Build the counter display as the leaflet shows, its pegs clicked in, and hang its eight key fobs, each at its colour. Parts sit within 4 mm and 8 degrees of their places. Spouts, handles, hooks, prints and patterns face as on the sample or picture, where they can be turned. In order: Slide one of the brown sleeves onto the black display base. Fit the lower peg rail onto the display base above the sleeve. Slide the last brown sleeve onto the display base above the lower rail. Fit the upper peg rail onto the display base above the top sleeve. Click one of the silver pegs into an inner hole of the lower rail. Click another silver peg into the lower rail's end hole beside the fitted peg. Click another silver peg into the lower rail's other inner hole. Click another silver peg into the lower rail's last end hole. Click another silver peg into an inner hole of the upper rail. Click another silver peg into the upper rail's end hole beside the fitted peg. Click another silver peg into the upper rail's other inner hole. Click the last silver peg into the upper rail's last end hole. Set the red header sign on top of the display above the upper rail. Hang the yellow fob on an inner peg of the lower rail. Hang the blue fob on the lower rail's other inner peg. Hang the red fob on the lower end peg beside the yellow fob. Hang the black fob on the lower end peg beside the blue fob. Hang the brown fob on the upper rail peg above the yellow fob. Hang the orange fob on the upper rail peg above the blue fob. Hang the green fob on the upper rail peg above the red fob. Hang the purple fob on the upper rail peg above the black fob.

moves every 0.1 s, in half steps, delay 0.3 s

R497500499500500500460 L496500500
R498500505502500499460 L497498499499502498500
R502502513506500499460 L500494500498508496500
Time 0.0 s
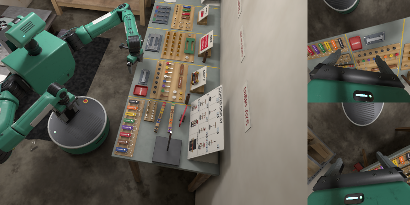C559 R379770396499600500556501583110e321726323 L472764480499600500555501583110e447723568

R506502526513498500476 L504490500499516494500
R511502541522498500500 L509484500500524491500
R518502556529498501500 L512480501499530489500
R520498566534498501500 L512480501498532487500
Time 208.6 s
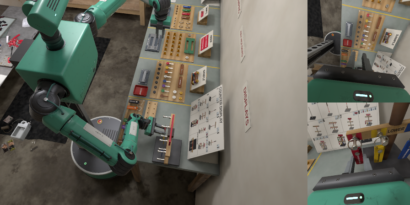C559 R520805380591538485484500401026e465730313 L510712494499600500599501483021e457682566

hold
hold
hold
hold
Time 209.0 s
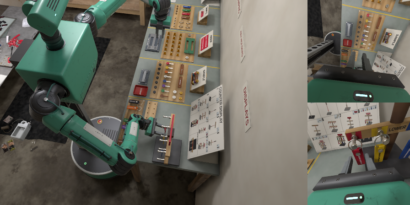C559 R520806380591538485484500401040e464730313 L510712494499600500599501483021e457682566

hold
hold
hold
R498498500
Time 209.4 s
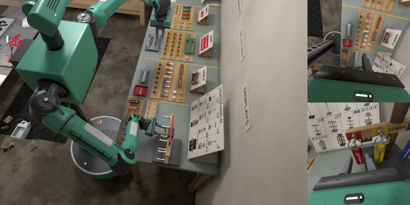C559 R520806380591538485484500401040e464730313 L510712494499600500599501483021e457682566

hold
hold
hold
R484492501
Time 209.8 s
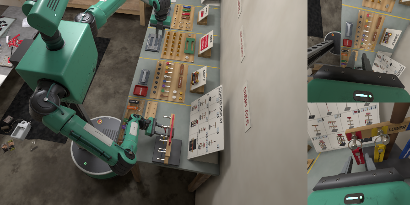C559 R520806380591538485484500401040e464730313 L510712494499600500599501483021e457682566

R468486505
R452484512502500506500e500498500
R443484520502500512500
R449490532503500518500
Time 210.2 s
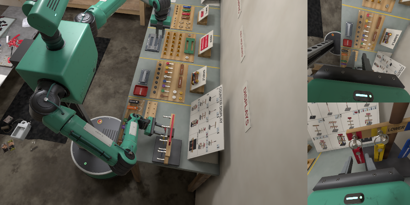C559 R518805381591539486484500401040e464730313 L510712494499600500599501483021e457682566

R459500539505500526500
R467506545505502532500
R469508547505500536500
R468508549507500536500
